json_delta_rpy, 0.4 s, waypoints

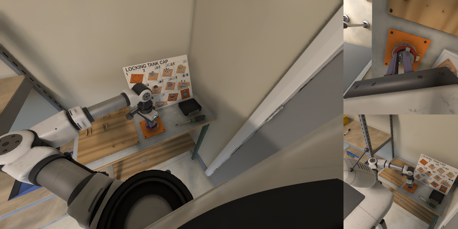R 636 -73 861, 0 0 -100, 88 48 0, 13. Base. Camera 240 -32 1390, 59 -27 -76, -41 -91 0

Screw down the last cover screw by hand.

{"arm": {"position": {"x": 0.0, "y": 0.0, "z": 4.4}, "rotation": {"roll": 0.0, "pitch": 0.0, "yaw": 0.6}, "grip": 0.21}}
